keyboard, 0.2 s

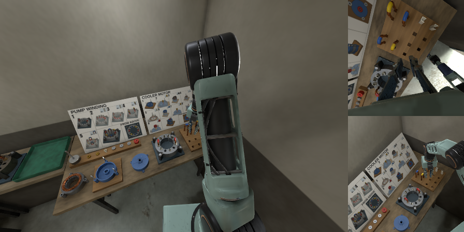R 125 580 504, -1 100 -1, 90 1 -44, 24. Base. Camera 696, 0 67 74, 100 0 0

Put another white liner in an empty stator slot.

> d54 f6 w23 e20
